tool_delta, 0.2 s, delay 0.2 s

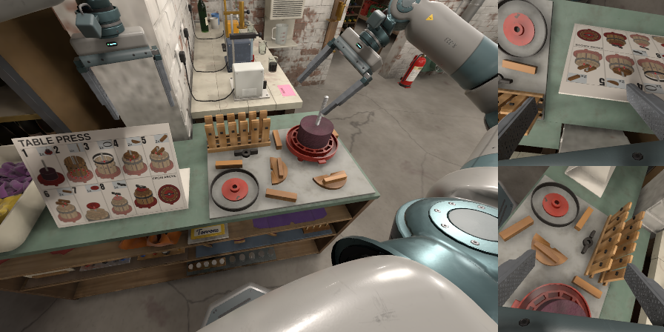R 198 296 538, -62 78 -5, -43 -29 86, 128. L -278 277 438, 0 100 0, -90 0 -44, 128. Base. Camera 611, 0 76 64, 100 0 0

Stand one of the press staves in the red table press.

R546545530506500513500 L500500500500500500500 B500500500
